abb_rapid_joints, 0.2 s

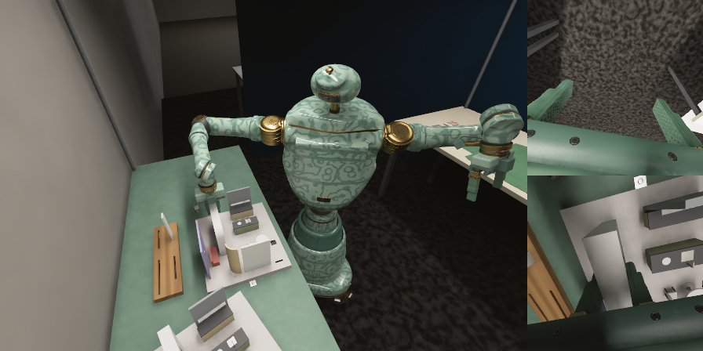R joints 85 95 -85 123 -124 101 148, 332 -444 145, -1 -1 -100, -50 87 0, 30. L joints 68 96 -23 126 163 -150 130, 314 453 367, 20 16 -97, -60 80 0, 110. Torso joints 328. Base. Camera 1015 -50 908, -76 -19 -62, -21 98 -5
T_ROB_R: MoveAbsJ [85.2,95.0,-85.4,123.5,-124.5,100.7,147.6], vmax, fine, tool0;
T_ROB_R: g_MoveTo 29.7;
T_ROB_L: MoveAbsJ [67.6,96.2,-22.5,125.7,162.8,-149.6,129.7], vmax, fine, tool0;
T_ROB_L: g_MoveTo 110.0;
Set_torso [328.1];
Set_base [0.0,0.0,0.0];

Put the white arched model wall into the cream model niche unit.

T_ROB_R: MoveAbsJ [84.9,94.8,-85.7,123.1,-124.1,100.1,147.8], vmax, fine, tool0;
T_ROB_R: g_MoveTo 19.5;
T_ROB_L: MoveAbsJ [67.6,96.1,-22.5,125.7,162.8,-149.7,129.8], vmax, fine, tool0;
Set_base [0.0,0.1,0.0];
